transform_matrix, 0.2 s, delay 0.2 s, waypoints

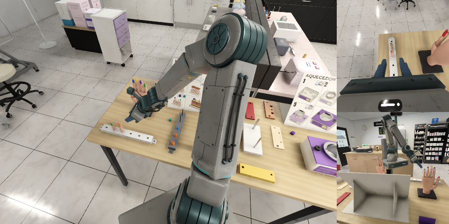R 541 65 173, 46 49 -74, 75 -66 3, 36. Base. Head -25 47. Camera -4 116 762, 61 -29 -74, -42 -91 0
matrix: 0.474 0.748 0.465 0.541 0.569 -0.663 0.487 0.065 0.672 0.034 -0.739 0.173; gripper: 0.036
base: 0.000 0.000 0.000
head: -0.436 0.825

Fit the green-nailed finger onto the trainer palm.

matrix: 0.472 0.751 0.462 0.597 0.571 -0.660 0.489 0.130 0.672 0.033 -0.740 0.143
head: -0.435 0.826
